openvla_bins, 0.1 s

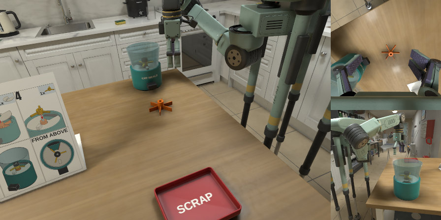R 33 -189 777, 7 82 56, -4 56 -82, 114. Base. Camera 481, -7 -82 -56

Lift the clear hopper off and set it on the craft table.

125 121 132 130 149 141 157 128 128 128
